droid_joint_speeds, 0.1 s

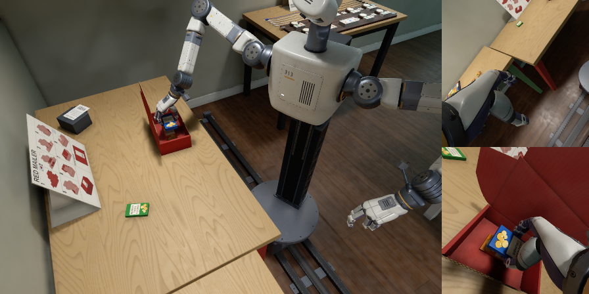R joints 36 111 -83 120 21 -27 95, 321 -554 105, 0 0 -100, 87 -48 -1, 53, tips 15 8 124, 23 77 125, 6 76 125, -10 43 56, -22 42 51. L joints 39 107 -61 120 125 -38 -55, 368 403 198, 1 0 -100, -65 76 -1, 85, tips 15 4 124, 24 -97 125, 7 -97 125, -10 -41 66, -22 -39 59. Torso joints 751. Base. Camera 1040 347 1041, -55 -44 -71, -61 79 -1

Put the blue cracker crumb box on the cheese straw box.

[0.22, -0.34, -0.47, -0.28, -0.59, -0.02, 0.47, 0.60, 0.000, 0.000, 0.000, 0.000, 0.000, 0.000, 0.000, 0.000, 0.000, 0.000, 0.000, 0.000, 0.000, 0.000, 0.000, 0.01, 0.01, -0.03, -0.01, 0.03, 0.00, -0.04, 0.11, 0.000, 0.000, 0.000, 0.000, 0.000, 0.000, 0.000, 0.000, 0.000, 0.000, 0.000, 0.000, 0.000, 0.000, 0.000, 0.001, 0.000, 0.000, 0.00]
